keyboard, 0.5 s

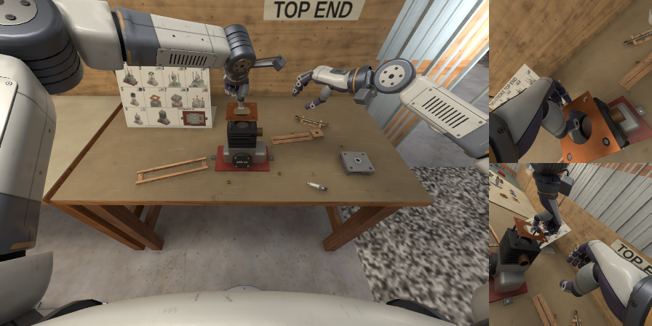R 184 300 511, -38 87 33, -66 -50 56, 40, tips 15 19 124, 21 74 126, 4 74 125, -13 75 122, -28 76 109. L -12 339 534, -5 100 -2, 1 -2 -100, 7, tips 18 -30 107, 18 -61 108, 6 -43 70, -10 -41 62, -22 -39 56. Base. Head 0 50. Camera 566, 0 77 64, 100 0 0

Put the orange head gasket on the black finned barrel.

L> f6 s1 x7
